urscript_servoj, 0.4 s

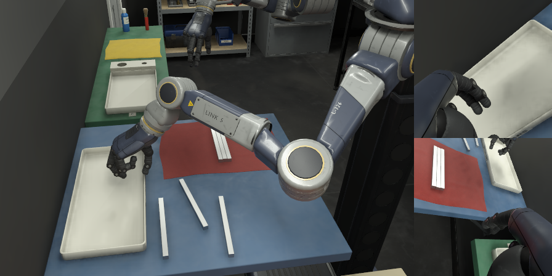R joints 89 70 -75 101 101 -84 -49, 395 -332 149, 0 0 -100, 51 86 0, 96, tips 15 -12 123, 24 105 124, 6 106 125, -10 40 66, -22 39 60. L joints 33 60 -74 82 33 -71 43, 609 137 63, 0 0 -100, -100 1 0, 36, tips 15 -21 124, 23 -73 125, 6 -71 125, -10 -41 66, -21 -39 59. Torso joints 607. Base. Camera 518 852 630, -10 -82 -56, -99 12 0
servoj([1.5448, 1.2166, -1.3023, 1.7658, 1.7600, -1.4683, -0.8638]) # right
rq_move(0) # right
set_thumb([0.015, -0.012, 0.123]) # right
set_index([0.024, 0.105, 0.124]) # right
set_middle([0.006, 0.106, 0.125]) # right
set_ring([-0.010, 0.040, 0.066]) # right
set_little([-0.022, 0.039, 0.060]) # right
servoj([0.5686, 1.0477, -1.2923, 1.4230, 0.5749, -1.2470, 0.7555]) # left
rq_move(159) # left
set_thumb([0.015, -0.021, 0.124]) # left
set_index([0.023, -0.073, 0.125]) # left
set_middle([0.006, -0.071, 0.125]) # left
set_ring([-0.010, -0.041, 0.066]) # left
set_little([-0.021, -0.039, 0.059]) # left
set_torso([0.607])
set_base([0.000, 0.000, 0.0000])

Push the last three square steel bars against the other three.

servoj([1.5439, 1.2178, -1.3010, 1.7657, 1.7611, -1.4691, -0.8628]) # right
set_index([0.023, 0.106, 0.124]) # right
set_little([-0.021, 0.039, 0.060]) # right
servoj([0.8736, 0.9693, -1.3601, 1.6095, 0.5810, -1.2437, 0.6561]) # left
rq_move(188) # left
set_thumb([0.015, -0.026, 0.124]) # left
set_index([0.023, -0.066, 0.125]) # left
set_middle([0.006, -0.067, 0.125]) # left
set_ring([-0.010, -0.041, 0.065]) # left
set_base([0.000, 0.000, -0.0001])
